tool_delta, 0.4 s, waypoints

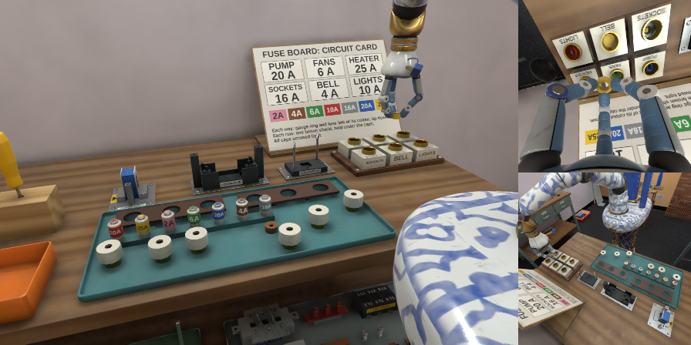R 340 247 867, -1 100 -2, -87 0 49, 17, tips 0 -20 146, 16 9 146, -9 5 146. Base. Camera 371, -2 43 90, 100 4 0

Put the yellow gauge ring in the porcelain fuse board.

R448480522499499500485t500513494i487488492m510493494 B500500500
